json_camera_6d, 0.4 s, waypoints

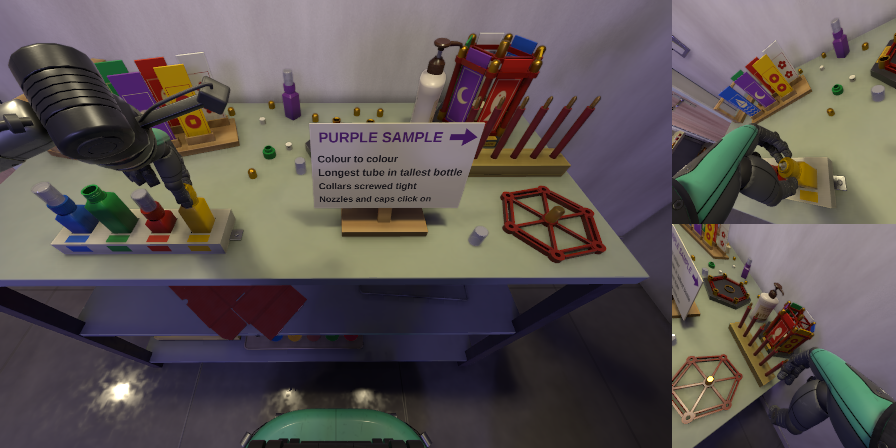R 526 -187 359, 0 62 78, -49 -68 54, 38, tips 15 20 124, 23 73 125, 6 73 125, -10 40 66, -21 39 60. L -239 -50 422, 0 61 79, 50 69 -52, 27, tips 15 -26 125, 24 -68 125, 6 -68 125, -10 -41 66, -21 -39 59. Base. Head 0 40. Camera 1219, 0 -61 -79
{"right": {"position": [0.526, -0.187, 0.359], "rotation": [-0.869, 0.385, -0.310, -0.494, -0.683, 0.537], "gripper": 0.038, "thumb": [0.015, 0.020, 0.124], "index": [0.023, 0.073, 0.125], "middle": [0.006, 0.073, 0.125], "ring": [-0.010, 0.040, 0.066], "little": [-0.021, 0.039, 0.060]}, "left": {"position": [-0.239, -0.050, 0.422], "rotation": [0.864, -0.398, 0.307, 0.503, 0.688, -0.523], "gripper": 0.027, "thumb": [0.015, -0.026, 0.125], "index": [0.024, -0.068, 0.125], "middle": [0.006, -0.068, 0.125], "ring": [-0.010, -0.041, 0.066], "little": [-0.021, -0.039, 0.059]}, "base": [0.000, 0.000, 0.000], "head": [0.000, 0.705]}

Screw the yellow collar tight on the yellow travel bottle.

{"right": {"position": [0.526, -0.187, 0.359], "rotation": [-0.869, 0.385, -0.310, -0.495, -0.683, 0.537], "gripper": 0.038, "thumb": [0.015, 0.020, 0.124], "index": [0.023, 0.074, 0.125], "middle": [0.006, 0.073, 0.125], "ring": [-0.010, 0.039, 0.066], "little": [-0.021, 0.039, 0.059]}, "left": {"position": [-0.238, -0.050, 0.423], "rotation": [0.894, -0.358, 0.269, 0.448, 0.707, -0.547], "gripper": 0.009, "thumb": [0.015, -0.034, 0.123], "index": [0.023, -0.063, 0.125], "middle": [0.006, -0.063, 0.125], "ring": [-0.010, -0.041, 0.065], "little": [-0.021, -0.039, 0.060]}, "base": [0.000, 0.000, 0.000], "head": [-0.001, 0.705]}
